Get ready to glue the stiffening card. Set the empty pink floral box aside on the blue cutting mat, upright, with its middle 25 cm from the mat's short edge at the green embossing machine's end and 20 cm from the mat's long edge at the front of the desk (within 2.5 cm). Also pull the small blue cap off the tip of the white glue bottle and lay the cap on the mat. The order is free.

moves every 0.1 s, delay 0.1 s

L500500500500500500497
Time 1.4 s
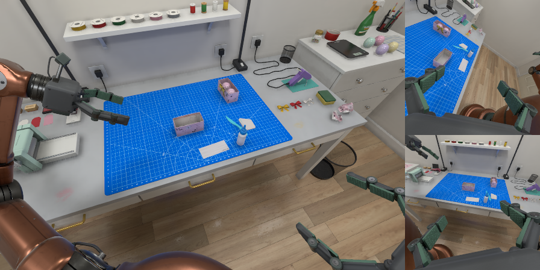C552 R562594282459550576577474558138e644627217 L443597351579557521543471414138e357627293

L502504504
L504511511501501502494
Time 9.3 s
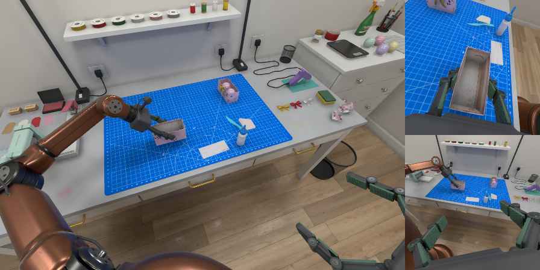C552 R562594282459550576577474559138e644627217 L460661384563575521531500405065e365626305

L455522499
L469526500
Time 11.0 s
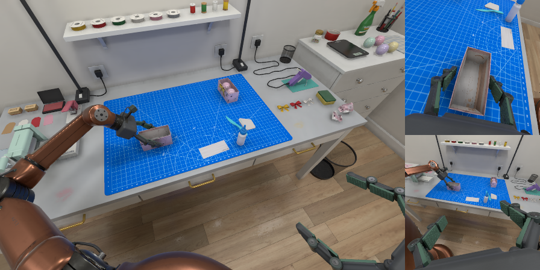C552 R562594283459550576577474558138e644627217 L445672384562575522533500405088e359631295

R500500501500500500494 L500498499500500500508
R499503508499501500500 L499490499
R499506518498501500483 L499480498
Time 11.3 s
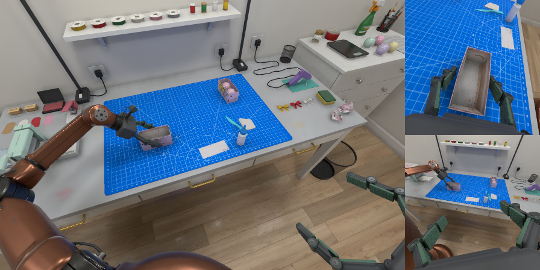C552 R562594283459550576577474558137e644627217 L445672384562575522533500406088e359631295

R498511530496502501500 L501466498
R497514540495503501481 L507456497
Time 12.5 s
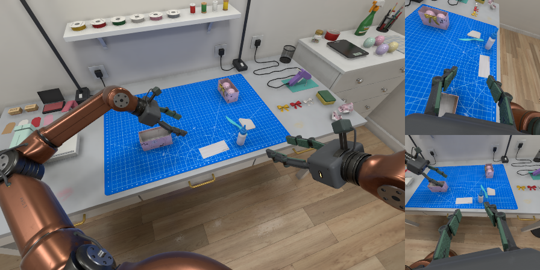C552 R559612329467565568584488552064e634625244 L479646380567571521531500405083e370618312

R494528560493506501500 L570509495501501496500
R493528559493505501489 L569512495501501496496
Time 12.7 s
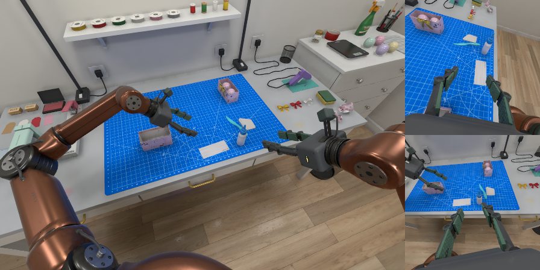C552 R558617341469568566586492550044e628625253 L493647379569570521529500404080e379624320

R493529558493505501500 L569515496502501496500
R492531556493505501500 L567517497502501496500
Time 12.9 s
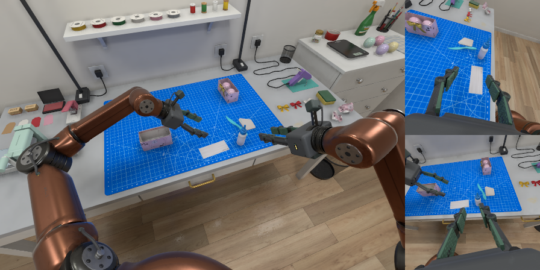C552 R557622350470571564588494548038e624625259 L504649378570568521529500404076e385628326

R492531550493505500500 L562517498501501496500
R492529543494505500500 L554517498501501497500
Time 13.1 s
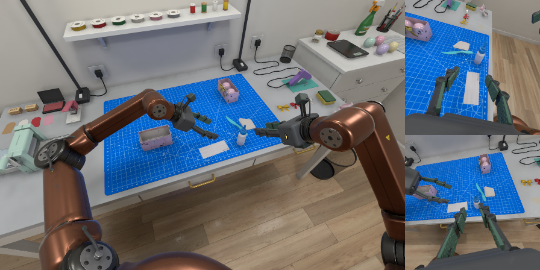C552 R556625357471573562589496546038e621625261 L512651378571567521529500404076e389630328

R493524533496504500500 L542515499501501497500
R494519523497503501500e483506514 L532513499
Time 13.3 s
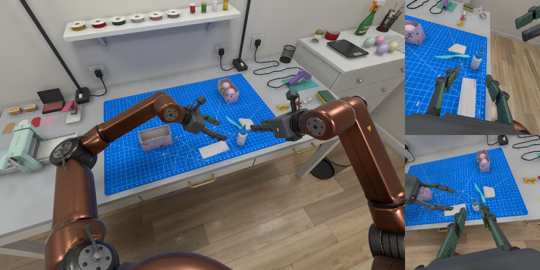C552 R554631366473576559590499544038e615625268 L523655378573566521528500404076e398634333

R496512513
R497506506 L510505499
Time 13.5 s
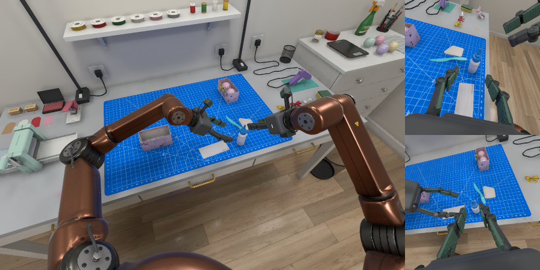C552 R553634369473577558591500543037e614626269 L527656378573565521528500404076e400635333

hold
hold
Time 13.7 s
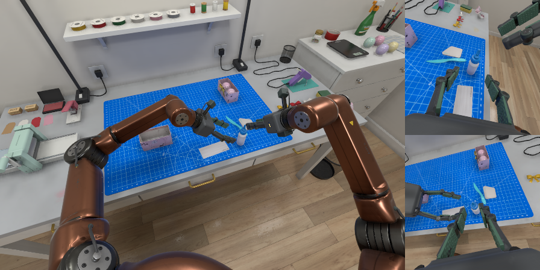C552 R553635371473577557591500542038e612627270 L529658378573565521527500404076e402636334

hold
hold
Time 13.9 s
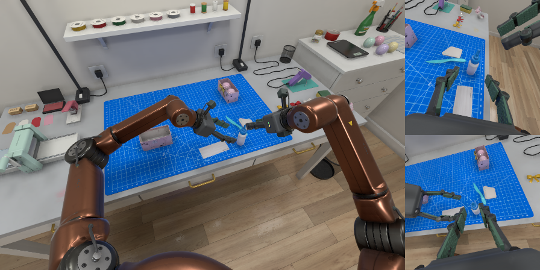C552 R553636371473577558591500542038e612627270 L529658378574564521527500404076e402637334

R499504503 L508506502
R497509507 L517514504500500500493
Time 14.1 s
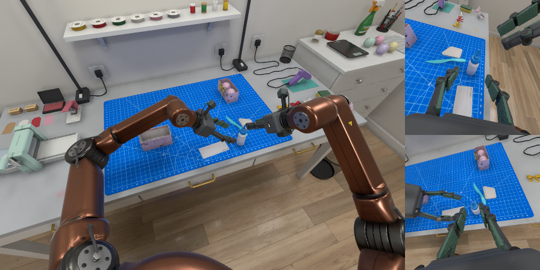C552 R553636371473577558591500542038e612627270 L530658378574564521528500404076e402637334

R495516511 L529524508
R493520515500500500496 L536531510500500500487
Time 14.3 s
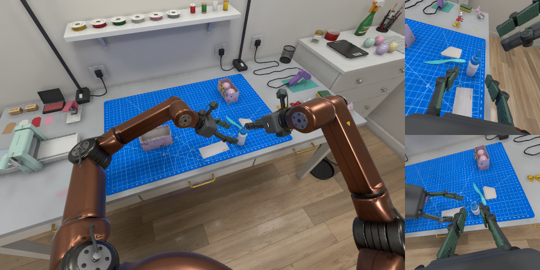C552 R552637373473577558591500542038e612628270 L532660379574564521527500404073e404638335

R492522516 L536531509
R492523517500501500493 L532528508501500500497
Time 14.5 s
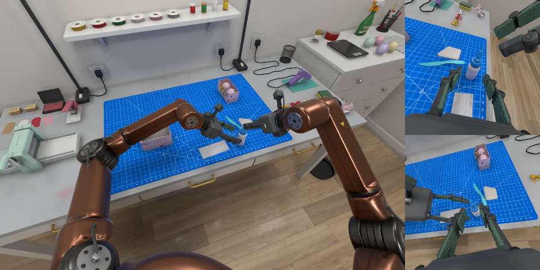C552 R551642376473577558591500542034e610629272 L540667381574565520527499404063e412642337

R492521515 L525521506
R494518513 L518514504
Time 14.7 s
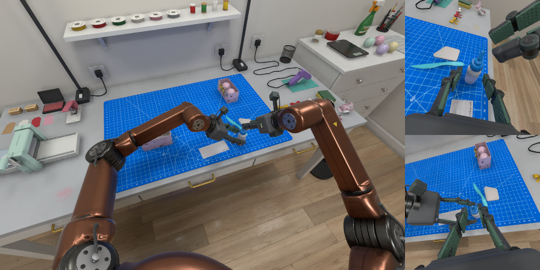C552 R550644378473577557591500542031e609630272 L543670382574564520527500404060e414643337

R495513509 L510508502
R497509506
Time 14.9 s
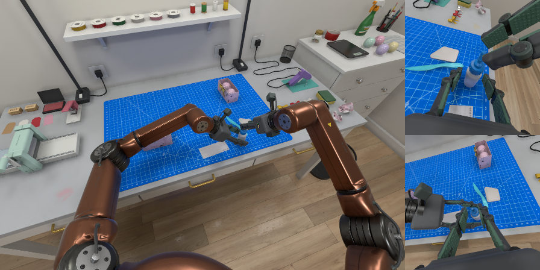C552 R549647380474577558591500541031e607631273 L546672383574564521527500404060e417645337

R498505504
hold
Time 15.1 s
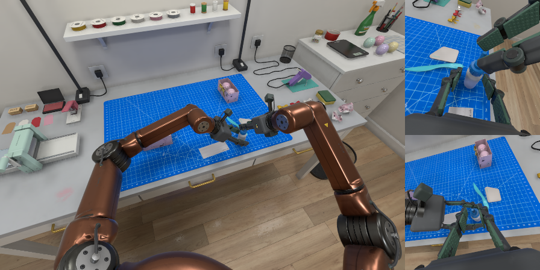C552 R548649381474577558591500541031e606632274 L547673383574564521527500404060e418646338

hold
L500500499500500500470
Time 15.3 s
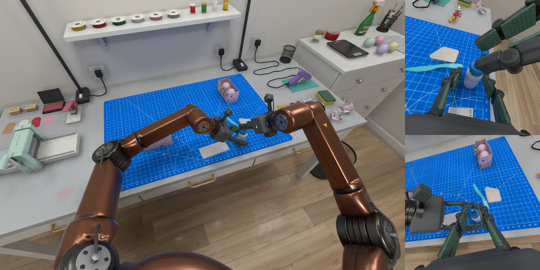C552 R548649381474577558591500541031e606632274 L547673383574564521527500404060e418646338

hold
hold
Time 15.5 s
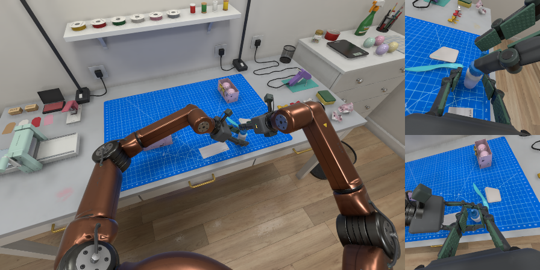C552 R548649381474577558591500541030e606632274 L547673383574564521527500404056e418646338

hold
hold
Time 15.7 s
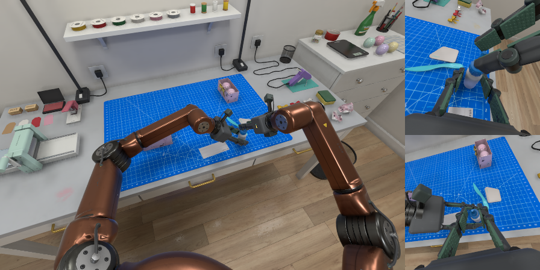C552 R548649381474577558591500541030e606632274 L547673383574564521527500404044e418646338

hold
L500499500
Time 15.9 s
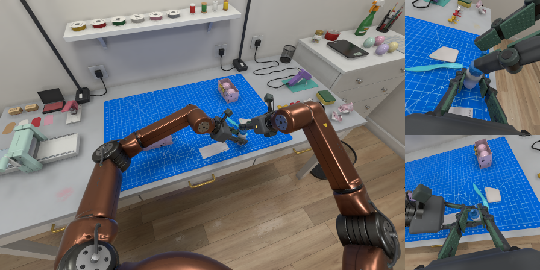C552 R548649381474577558591500541030e606632274 L547673383574564521527500404035e418646338

hold
hold
hold
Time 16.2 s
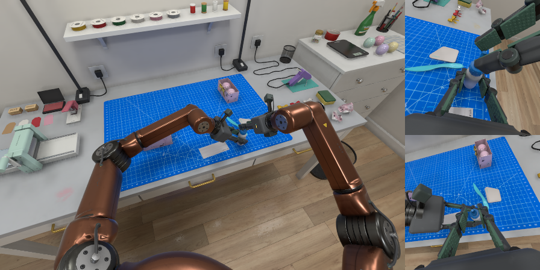C552 R548649381474577558591500541030e606632274 L547673383574564521527500404035e419646338

hold
hold
R500499499
L500498499
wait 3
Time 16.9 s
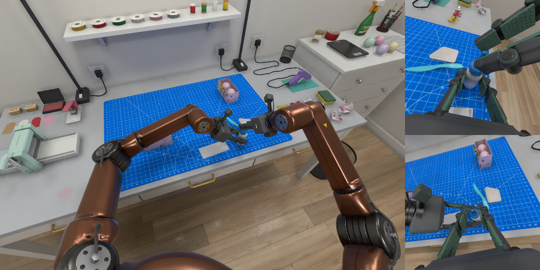C552 R548649381474577558591500541030e606632274 L547673383574564521527500404035e419646338

hold
R500499499500500500470
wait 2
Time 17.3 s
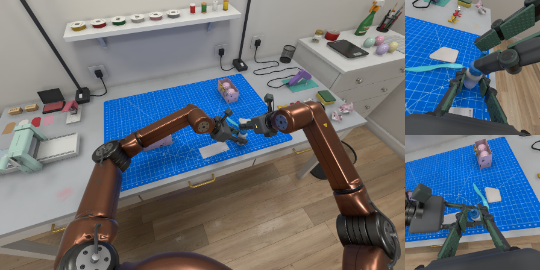C552 R548649381474577558591500541030e606632274 L547673383574564521527500404035e419645338

hold
hold
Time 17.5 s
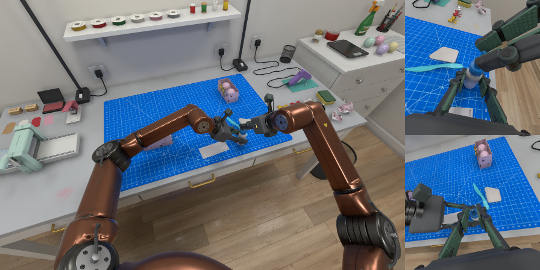C552 R548649381474577558591500541020e606632274 L547673383574564521527500404035e419645338

hold
hold
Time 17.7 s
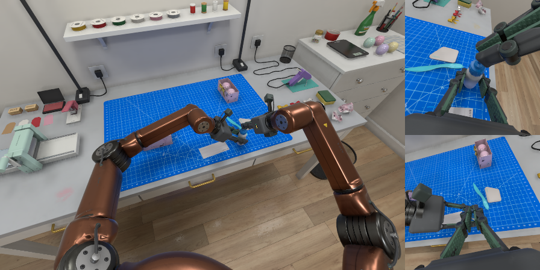C552 R548649381474577558591500541008e606632274 L547673383574564521527500404035e418645338

hold
hold
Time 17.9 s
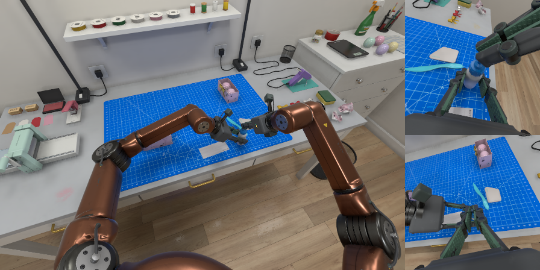C552 R548649381474577558591500541008e606632274 L547673383574564521527500404035e418645338

R500498500
R500495500
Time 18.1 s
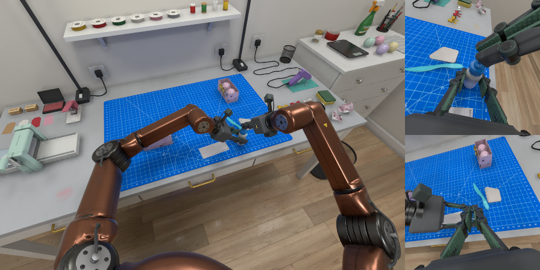C552 R548649381474577558591500541008e606632274 L547673383574564521527500404035e418645338

R500492500
R500487499
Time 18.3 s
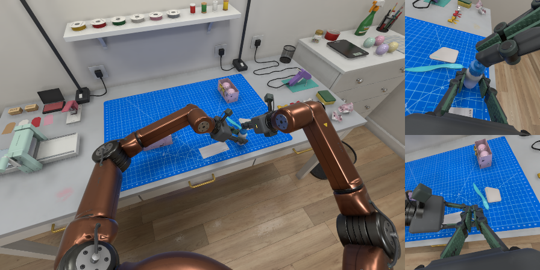C552 R548648381474577558591501541008e606631274 L547672383574564521527500404035e418645338

R500482499
R500481499
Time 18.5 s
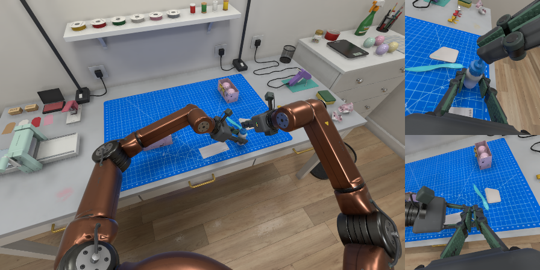C552 R548646381474577558591500541008e606630274 L547673383574564521527500404035e418646338

R500480499
R500484499
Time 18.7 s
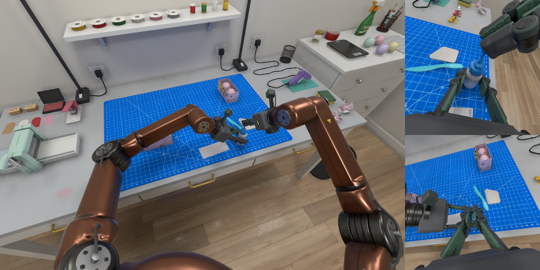C552 R548643381474577558591500541008e606629275 L547673383574564521527500404035e418646338

R500489499
hold
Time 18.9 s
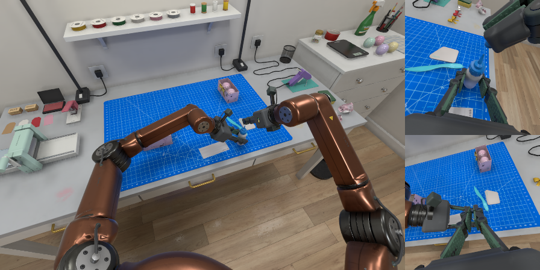C552 R548641381474577558591500541008e605627275 L547673383574564521527500404035e418646338

hold
hold
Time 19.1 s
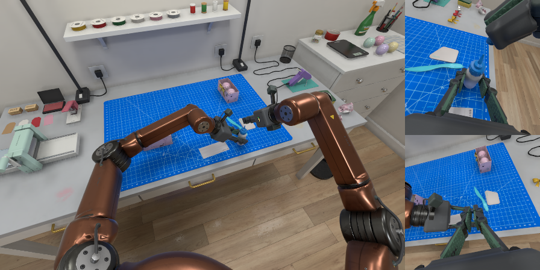C552 R548640381474577558591500541008e605626275 L547673383574564521527500404035e418646338

hold
R511500504
R523501509
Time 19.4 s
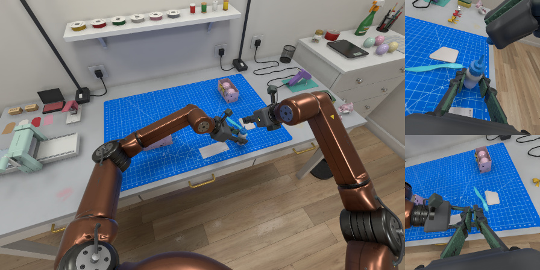C552 R548640381474577558591500541008e606626275 L547673383574564521527500404035e419646338

R537507515
R545515518
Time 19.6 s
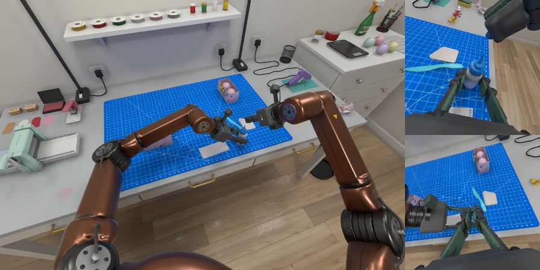C552 R554641383474577558591500541008e606626275 L547673383574564521527500404035e419646338

R545530518
R540543515e504524493
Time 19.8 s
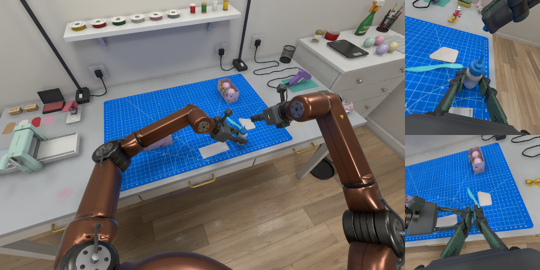C552 R559643386473577557591501541008e607626274 L547673383574564521527500404035e419646338

R530556511501500499500
R521563508
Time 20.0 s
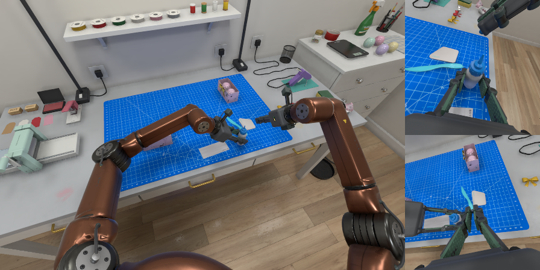C552 R566650388473577557591501541008e607629273 L547673383574564521527500404035e418645338

R512562505
R506556502
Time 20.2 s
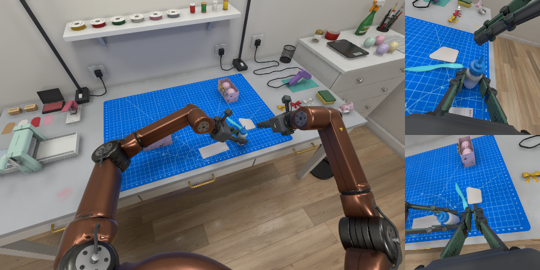C552 R569663390474577558591500542008e607637271 L547672383574564521527500404035e418645337

R503546500
R501535499
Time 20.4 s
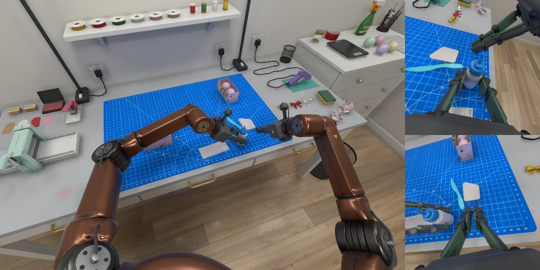C552 R570671390474577558591500542008e607641270 L547672383574564521527500404035e418645337

R501524499
R500514500
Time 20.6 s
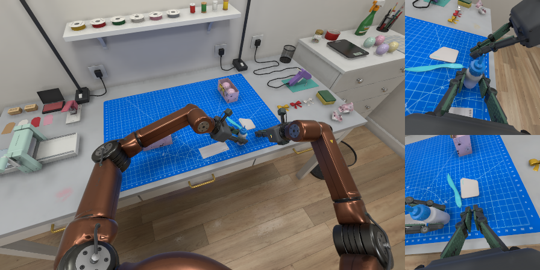C552 R570675390474577558591500542008e607643269 L547672383574564521527500404035e418645337

R500508500
hold
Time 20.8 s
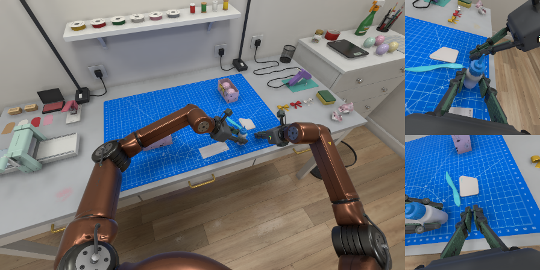C552 R570677390474577558591500541008e607644269 L547672383574564521527500404035e418645338

hold
hold
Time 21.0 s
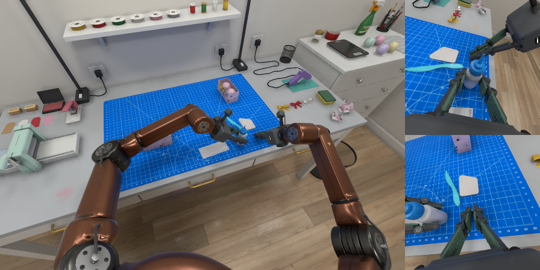C552 R570678390474577558591500541008e607644269 L547672383574564521527500404035e418645338

R500499499500500500522 L500499500500500500527
hold
hold
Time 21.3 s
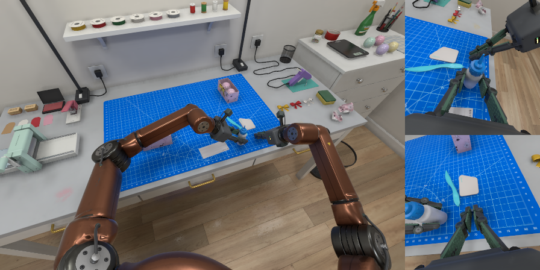C552 R570678390474577558591500541008e607644269 L547672383574564521527500404035e418645338

L500500499
hold
